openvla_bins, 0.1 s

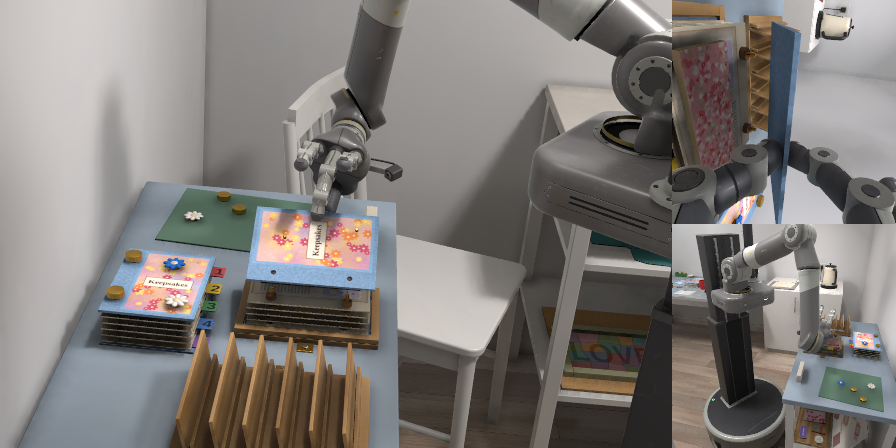R -26 -15 1633, -23 65 -73, 8 -73 -68, 0, tips 0 -12 175, 30 107 171, 0 8 177, -30 95 176. Base. Camera 866, 7 -89 -45

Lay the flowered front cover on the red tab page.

128 132 130 130 128 128 0 128 128 128 128 128 128 128 128 128 128 128 128 128 128 128
